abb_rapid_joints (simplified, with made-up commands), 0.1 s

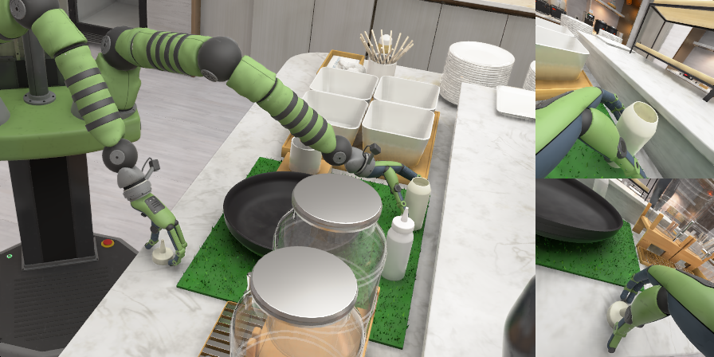R joints -56 70 -23 90 -34 -2 45, 579 244 20, 1 0 -100, 82 58 1, 69, tips 15 -2 145, 23 82 144, 6 81 144. L joints 16 64 -60 77 52 -11 64, 597 897 77, 66 45 -60, 56 -83 0, 89, tips 15 14 145, 23 -88 144, 6 -91 144. Torso joints 499. Camera 1776 45 1013, -79 30 -54, 31 95 7
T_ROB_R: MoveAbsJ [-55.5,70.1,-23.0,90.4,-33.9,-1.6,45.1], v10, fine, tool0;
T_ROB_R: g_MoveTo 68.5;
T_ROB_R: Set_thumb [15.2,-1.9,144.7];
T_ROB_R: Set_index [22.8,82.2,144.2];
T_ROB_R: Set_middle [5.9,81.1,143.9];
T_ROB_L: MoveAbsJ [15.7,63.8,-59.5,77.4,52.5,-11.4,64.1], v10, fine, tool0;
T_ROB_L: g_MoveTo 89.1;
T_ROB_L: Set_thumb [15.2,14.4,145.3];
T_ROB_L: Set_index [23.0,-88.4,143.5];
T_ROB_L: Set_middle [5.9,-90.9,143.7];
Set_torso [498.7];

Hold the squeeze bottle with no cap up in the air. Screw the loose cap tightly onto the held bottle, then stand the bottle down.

T_ROB_R: MoveAbsJ [-55.7,70.4,-23.2,90.4,-33.8,-1.8,45.1], v20, fine, tool0;
T_ROB_R: g_MoveTo 61.3;
T_ROB_R: Set_thumb [15.2,2.0,145.7];
T_ROB_R: Set_index [22.8,77.2,144.2];
T_ROB_R: Set_middle [5.9,76.1,143.9];
T_ROB_L: MoveAbsJ [16.2,67.0,-61.6,74.3,55.9,-9.6,63.9], v150, fine, tool0;
T_ROB_L: g_MoveTo 79.6;
T_ROB_L: Set_thumb [15.3,8.7,143.0];
T_ROB_L: Set_index [23.0,-83.4,143.5];
T_ROB_L: Set_middle [5.9,-85.9,143.7];
